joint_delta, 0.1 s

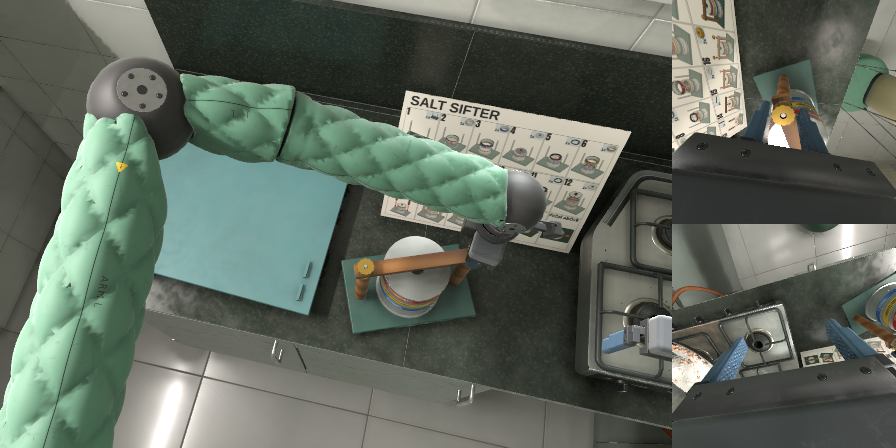R joints 103 82 -103 131 -89 89 -131, 548 -424 304, 0 0 -100, 0 100 0, 110. L joints 100 10 -110 99 97 -70 168, 688 -169 210, 0 0 -100, -99 13 0, 39. Torso joints 803. Camera 333 3 1088, 37 9 -93, 24 -97 0

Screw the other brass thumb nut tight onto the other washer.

R499500499500499499500500 L494501506499495494381461 T501
